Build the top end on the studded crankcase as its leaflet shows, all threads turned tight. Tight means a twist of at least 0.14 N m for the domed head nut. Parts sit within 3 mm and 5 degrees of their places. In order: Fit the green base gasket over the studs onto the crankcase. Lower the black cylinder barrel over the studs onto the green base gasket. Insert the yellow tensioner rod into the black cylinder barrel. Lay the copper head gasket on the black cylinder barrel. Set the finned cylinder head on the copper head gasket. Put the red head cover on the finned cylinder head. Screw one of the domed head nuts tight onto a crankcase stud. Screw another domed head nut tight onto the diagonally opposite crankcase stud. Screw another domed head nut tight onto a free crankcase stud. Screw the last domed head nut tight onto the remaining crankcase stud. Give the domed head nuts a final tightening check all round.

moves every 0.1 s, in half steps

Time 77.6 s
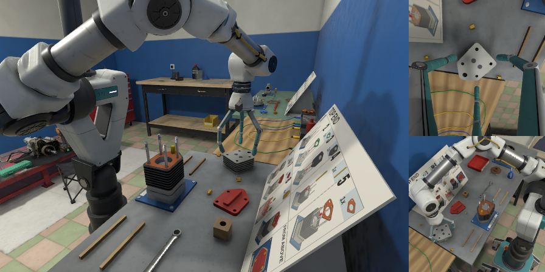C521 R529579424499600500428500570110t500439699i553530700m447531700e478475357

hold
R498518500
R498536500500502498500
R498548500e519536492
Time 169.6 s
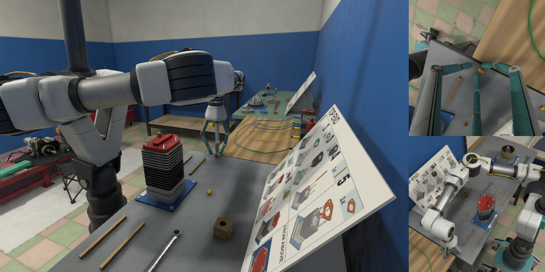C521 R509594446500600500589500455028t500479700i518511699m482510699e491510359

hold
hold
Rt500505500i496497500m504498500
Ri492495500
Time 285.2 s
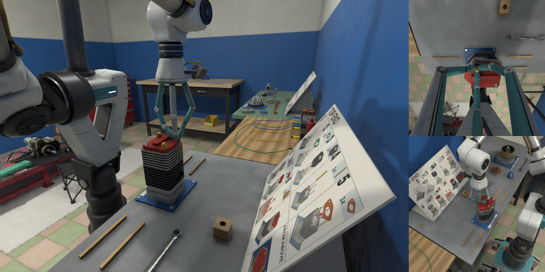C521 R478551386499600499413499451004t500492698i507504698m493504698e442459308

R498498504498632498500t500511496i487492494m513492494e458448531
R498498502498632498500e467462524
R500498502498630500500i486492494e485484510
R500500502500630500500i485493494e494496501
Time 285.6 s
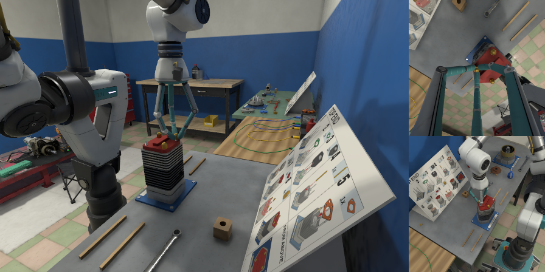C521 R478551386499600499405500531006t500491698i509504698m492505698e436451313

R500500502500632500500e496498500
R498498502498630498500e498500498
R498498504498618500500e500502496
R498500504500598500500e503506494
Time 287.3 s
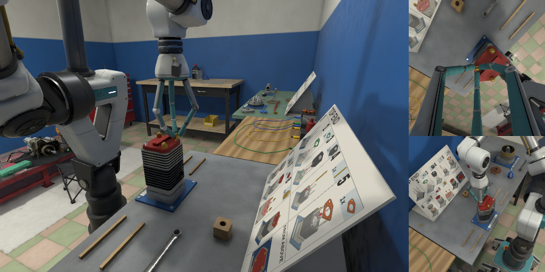C521 R478549386499600499401499515011t500488698i510505698m490507698e445464306

R498498502502366500500t500499500i501501500m499500500
R498498502502366500500e529554479
R500498502500366502500t500498501i501501500m498501500
R500498504500366500500t500498501i502501501m498501501
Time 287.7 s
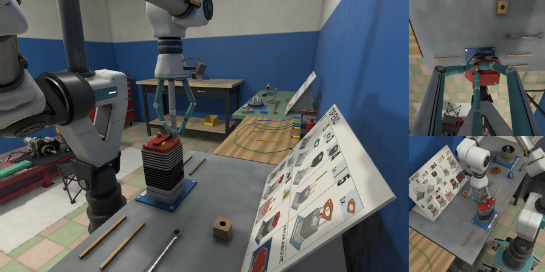C521 R478549386499600500417499444012t500488698i511506698m489507699e451474302

R498498504500366500500t500498501e528552485
R498500502500366500500t500498501
R498500502500364500500i501501500m499500500e525548493
R500500504500364502500
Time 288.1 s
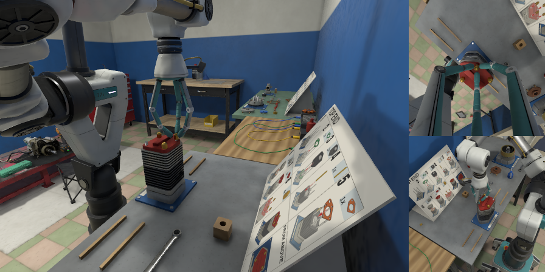C521 R478549386500600500487499401016t500485699i513507699m487508699e457483301

R500498504500366502500
R500498504500366502500e525550495
R500498502502366500500
R500498502500366500500e516544498
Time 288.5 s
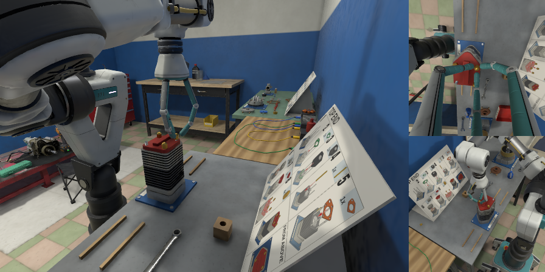C521 R478549386499600499566500425018t500485700i513508699m487508699e462492301

R498498504500366500500e508520497
R498498504500366500500e506512501
R498500504500364502500e499500496
R500506502500368502500e502514496
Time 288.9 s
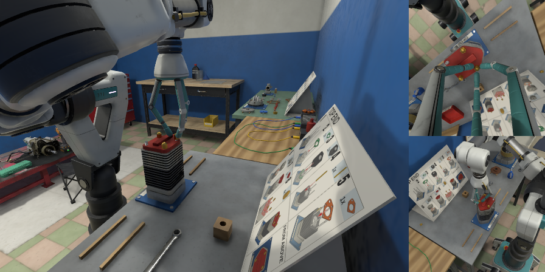C521 R478549386500600499599501511018t500485700i513508699m487508699e464494301

R500510502500380502500
R500510504500398500500e514538500
R500506504500434500500e508526499
R498502504
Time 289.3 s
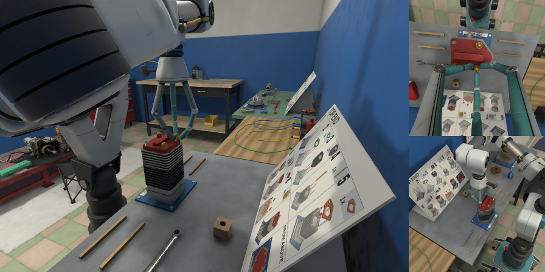C521 R478551386499600499572501569018t500485700i513508699m487508699e466499302

R498500504500492500500
R500500502
hold
Rt500503500i498499500m502499500
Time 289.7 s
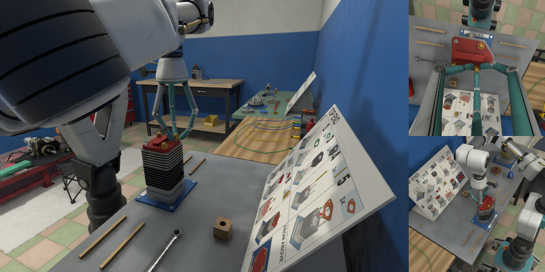C521 R478551386499600500570501572018t500485700i513508699m487508699e466499302

R498498502500504500500t500505500i496498500m504498500
R498498502500512500500t500505500
R498498504500534500500t500501500i496498500m504498500
R500498504498562500500t500505498i494497498m505496498
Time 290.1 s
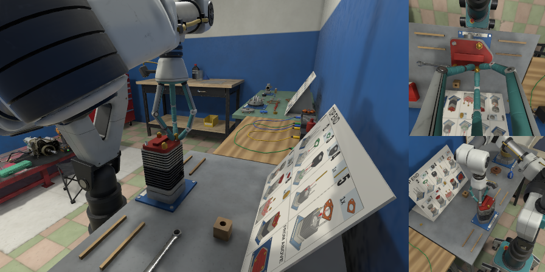C521 R478551386499600500576501565012t500488700i511506700m489507700e465499302

R500498504498592500500t500510496i488493495m512492495e481468492
R500498504500616500500t500514494i484491492m516489492
R500498502500628498500
R498498502500632498500m515491493e471460490
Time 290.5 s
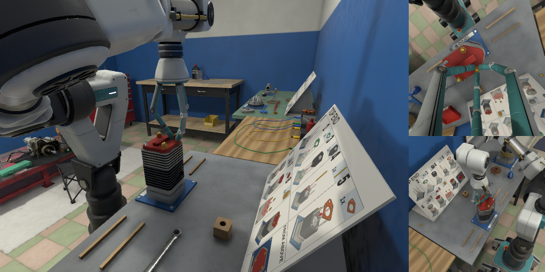C521 R478551386499600500600501494008t500490699i509505699m491505699e462492301

R500496504498634500500
R498496504498634500500i485492494e470452496
R500498502500634500500
R500496502500634498500e466454498
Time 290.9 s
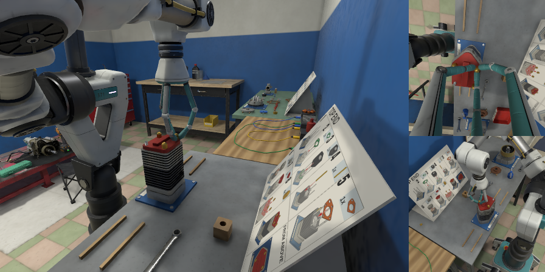C521 R478551386499600500562500422008t500490698i509506699m491505699e457484301

R498496502498634498500
R498496502498634498500e467452504
R500498502498634500500
R500496502500634500500e465452506
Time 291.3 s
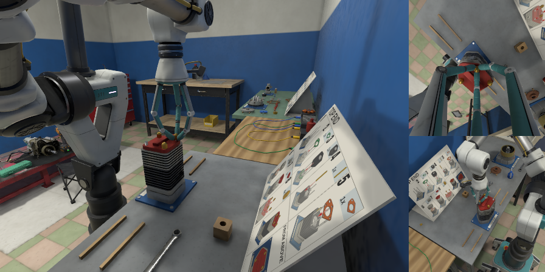C521 R478551386499600499482499402008t500490698i509505699m491505699e452475302

R498496502500634500500
R498496502498634498500
R498498504498634498500e464450516
R500498504498632500500
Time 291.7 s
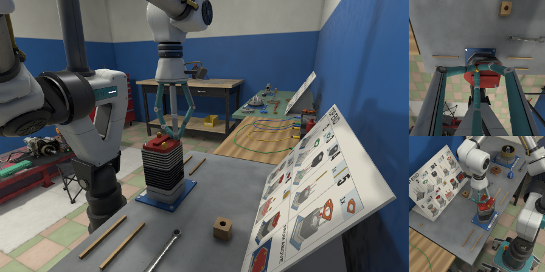C521 R478551386499600500414499448004t500492698i508504698m493505698e446466305

R498498502498632500500e461448523
R498498502498634500500
R498498502498634498500
R498498502498634498500e458450531
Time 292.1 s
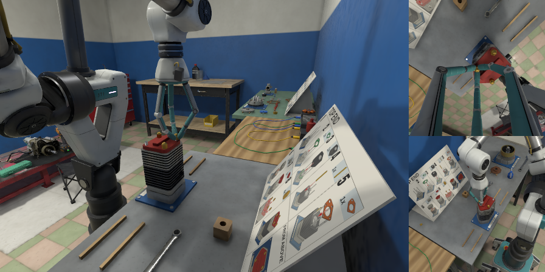C521 R478551386499600499404500529004t500491698i508504698m493505698e439456310

R498498502500634498500e469466520
R498498502500632500500e487488506
R500498502500620500500e494496501
R500498502500600500500e500504498
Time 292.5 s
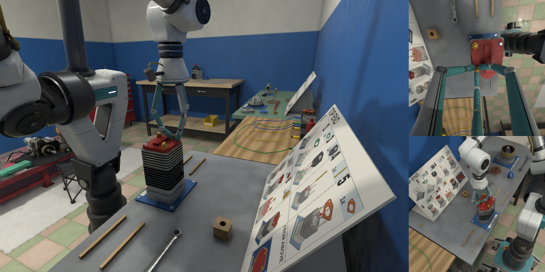C521 R478551386499600500454500589004t500492697i508504698m493505698e435451313

R498498504498564500500t500512496i485492493m515490493e503506494
hold
hold
hold
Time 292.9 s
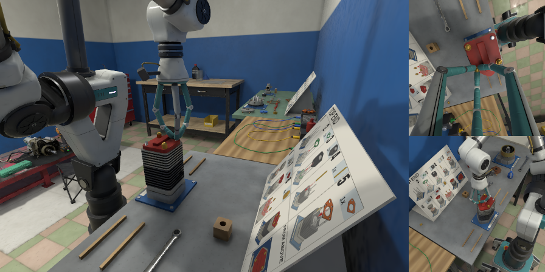C521 R478551386499600499473500596004t500492698i508504698m493505698e436452313

hold
R500494504500472500500t500506498i493497497m507495497
R498488504500440500500t500501500i499500500m501500500
R500484504500406500500t500499500i501501500m499501500
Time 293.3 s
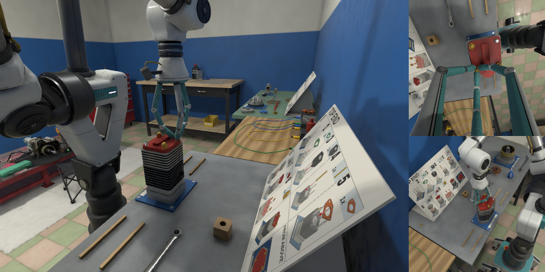C521 R478550386499600499451500587007t500491698i508505698m491505698e437454312

R500484504502384500500t500499500i502500500m499501500e528546465
R500490504502372500500t500499499m500501499e534552466
R500496502500366500500i501500500e536554470
R500500502500366500500
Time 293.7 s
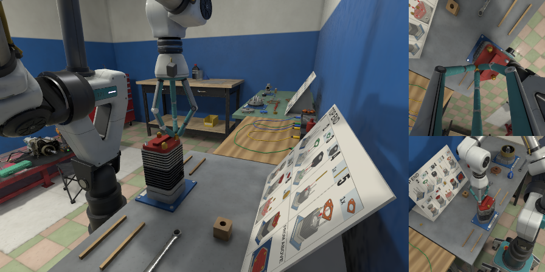C521 R478549386499600500407500536009t500489698i510505698m491506698e443462306

R500500504500366500500t500499500i501501500
R500498504500366502500t500498501i502501501m498501501e533554476
R498498504500366500500t500497501i502502501m497501501
R498498504500366500500t500497501i502502501
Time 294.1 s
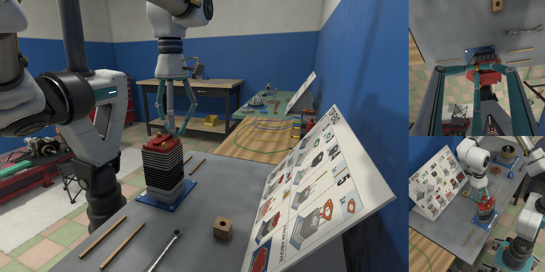C521 R478549386500600500417499444014t500487699i511506699m489507698e450472303

R498500502500366500500t500498501i502501501m498501501e528552485
R500498502500364502500
R500498504500364502500
R500498504500366500500e525548493
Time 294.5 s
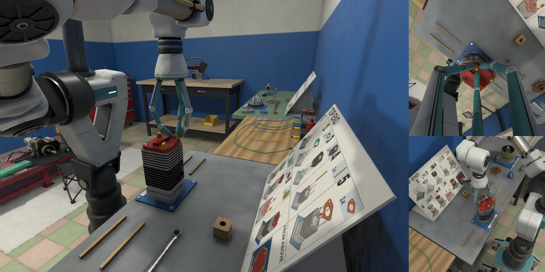C521 R478549386499600499477499403017t500485699i513507700m487508699e456481301

R498500502502366500500
R498498502502366500500i500501500
R498498504500366502500e525548497
R500498504500366500500
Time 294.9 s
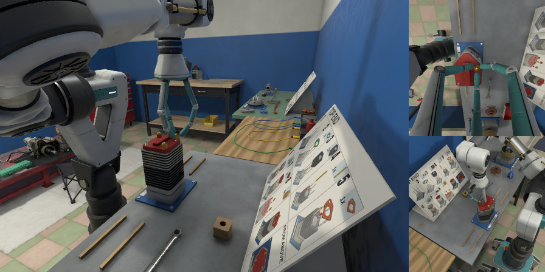C521 R478549386499600500558500418017t500485699i513508700m487508699e461490301

R500498504500366500500e518536500
R500500502500366500500e508522497
R500500502500366500500e500508496
R498502504500364502500e499500496
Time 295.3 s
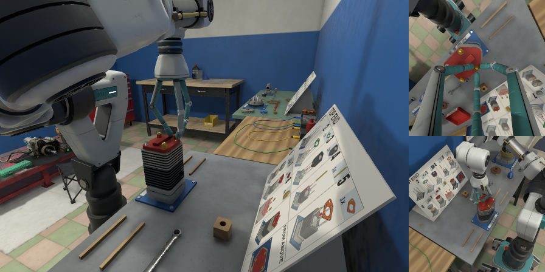C521 R478549386500600500600500500017t500485699i513508700m487508699e463494301

R498506504500366502500
R498508504500380500500e510532497
R500510502500398500500e512536499
R500506502500436500500
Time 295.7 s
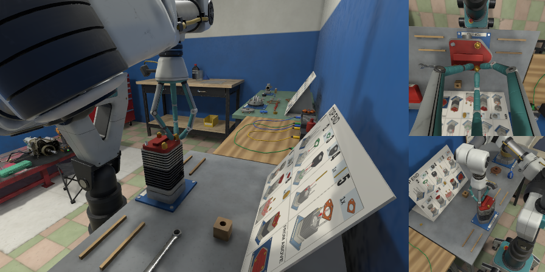C521 R478551386500600500575501566017t500485699i513508700m487508699e465498302

R498504504500470500500
hold
hold
hold
R500498502500504500500t500503500i497498500m502499500
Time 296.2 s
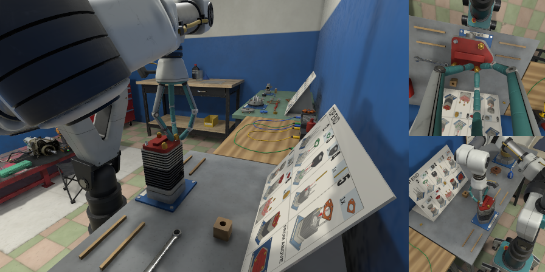C521 R478551386500600500570500571017t500485699i513508700m487508699e466499302

R500498502500512500500t500505500i496497500m504498500
R500498502500534500500i496497500
R498498504498562500500t500501500i499499500m500499500
R498498504498592500500t500504498i493496497m505497498e483472492
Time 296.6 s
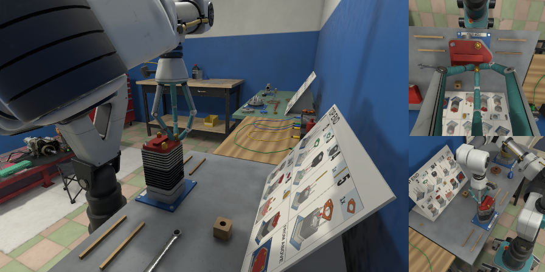C521 R478551386499600500582501557011t500488700i511506700m490507699e465498301

R498498504498616500500t500509496i487494494m510493495
R500498502500628500500t500512495i484492493m514491494e471460486
R500498502500632498500t500512496i484492493m515490494
R500496502500634498500i485492493m514491494
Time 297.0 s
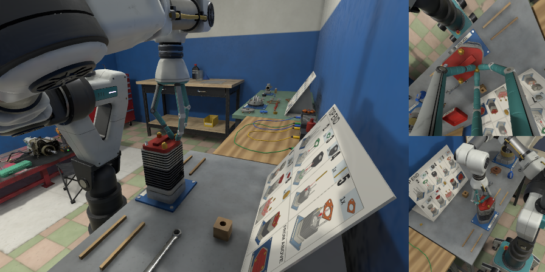C521 R478551386499600499599501484006t500491698i508505699m492505698e461491301

R500496502498634498500e472458495
R498498502498634500500t500511496e470454496
R498498504500634500500t500511496i485493494
R498498504500634498500e468454500
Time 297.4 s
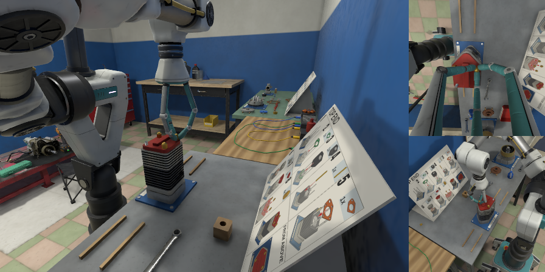C521 R478551386499600499553500415006t500491698i509504698m492505698e457482301

R500498504500634498500
R500498504498634500500e467450506
R500498502498634500500
R498498502498634500500
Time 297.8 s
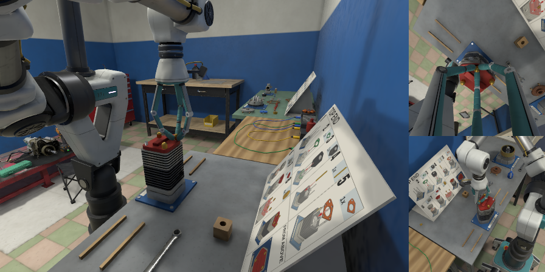C521 R478551386499600499472499404008t500490699i509505699m491506698e451473303

R498498502498632498500e465454510
R498498502500632498500i484493494m513491494
R498498504500634498500e460448517
R500498504500634500500t500511496
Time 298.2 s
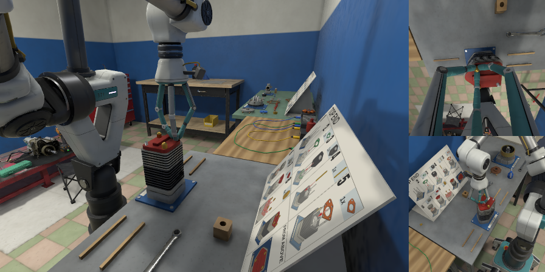C521 R478551386499600500415499448004t500492698i507504698m493504698e445464306

R500498504498634500500
R498498504498634500500m513491494e460448529
R498498502498634500500
R498498502498634498500e467462522
